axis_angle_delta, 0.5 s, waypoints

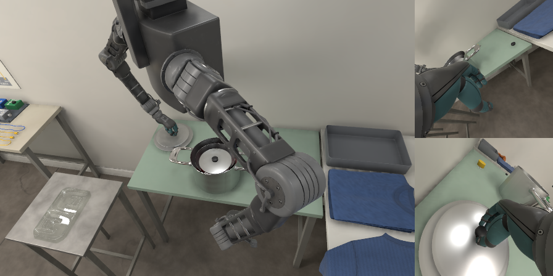R -36 -419 45, 0 0 -100, -51 86 0, 27, tips 15 24 125, 24 66 126, 6 66 126, -10 40 66. L 36 392 217, 1 2 -100, 71 71 2, 47, tips 15 -16 124, 24 -78 125, 7 -78 125, -10 -41 66. Base. Camera 273 771 1171, -29 -64 -71, -86 51 -11

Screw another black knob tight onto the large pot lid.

right position: 0.1 -0.1 -0.2; rotation: 0.00 0.00 -1.00 42.5; gripper: 0.9; thumb: 0.3 3.0 -1.0; index: -0.2 -1.5 -0.5; middle: -0.1 -1.5 -0.6; ring: 0.0 0.0 -0.5
left position: 0.0 0.0 0.0; gripper: 4.7; thumb: 0.0 0.0 0.0; index: 0.0 -0.1 0.0; middle: 0.0 0.0 0.0; ring: 0.0 0.0 -0.1
